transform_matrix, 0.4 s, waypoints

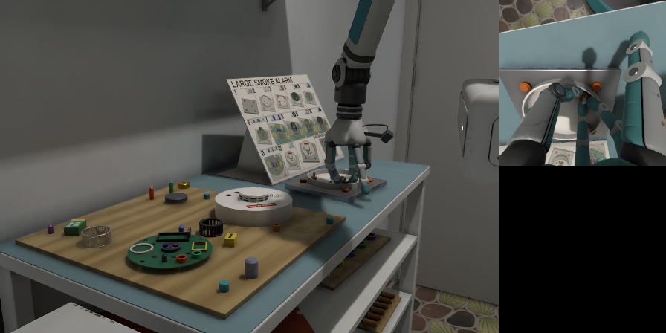R 389 -423 35, 0 0 -100, 95 31 0, 14, tips 0 -14 146, 100 -32 140, 7 13 145, -9 12 147, -89 -29 145. Base. Camera 187 655 326, 38 -90 -23, -92 -39 0
matrix: -0.306 0.952 0.003 0.389 0.952 0.306 0.004 -0.423 0.003 0.004 -1.000 0.035; gripper: 0.014; thumb: 0.000 -0.014 0.146; index: 0.100 -0.032 0.140; middle: 0.007 0.013 0.145; ring: -0.009 0.012 0.147; little: -0.089 -0.029 0.145
base: 0.000 0.000 0.000

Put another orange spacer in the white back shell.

matrix: -0.307 0.952 0.002 0.389 0.952 0.307 0.003 -0.423 0.002 0.003 -1.000 0.038; gripper: 0.023; thumb: 0.000 -0.017 0.146; index: 0.100 -0.033 0.140; middle: 0.013 0.019 0.147; ring: -0.012 0.015 0.146
